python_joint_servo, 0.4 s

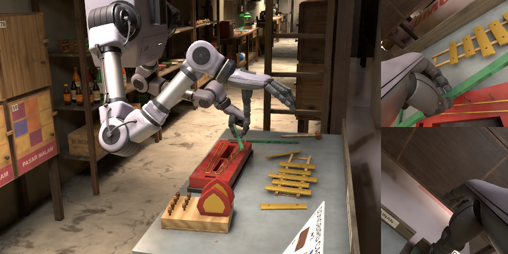R joints 11 27 132 23 -80 11, 522 -326 439, 36 1 -93, 92 14 35, 96, tips 15 -12 123, 26 105 124, 5 106 125, -16 106 122, -40 102 103. L joints -35 23 120 -4 -52 38, 300 383 146, 0 1 -100, -95 -31 0, 9, tips 15 -34 124, 21 -57 126, 5 -58 125, -12 -43 56, -28 -40 51. Torso joints 638. Base. Camera 662 -1404 728, -30 91 -29, 95 30 -3
right.servo_j([0.189, 0.476, 2.298, 0.408, -1.402, 0.194])
right.gripper.move(0.096)
right.move_thumb(0.015, -0.012, 0.123)
right.move_index(0.026, 0.105, 0.124)
right.move_middle(0.005, 0.106, 0.125)
right.move_ring(-0.016, 0.106, 0.122)
right.move_little(-0.040, 0.102, 0.103)
left.servo_j([-0.612, 0.401, 2.095, -0.067, -0.910, 0.669])
left.gripper.move(0.009)
left.move_thumb(0.015, -0.034, 0.124)
left.move_index(0.021, -0.057, 0.126)
left.move_middle(0.005, -0.058, 0.125)
left.move_ring(-0.012, -0.043, 0.056)
left.move_little(-0.028, -0.040, 0.051)
torso.move(0.638)
base.move(0.000, 0.000, 0.000)

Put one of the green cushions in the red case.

left.servo_j([-0.622, 0.187, 2.139, 0.051, -0.866, 0.153])
left.gripper.move(0.000)
left.move_thumb(0.017, -0.050, 0.119)
left.move_index(0.020, -0.048, 0.122)
left.move_middle(0.005, -0.052, 0.122)
left.move_ring(-0.012, -0.042, 0.056)
left.move_little(-0.027, -0.040, 0.051)
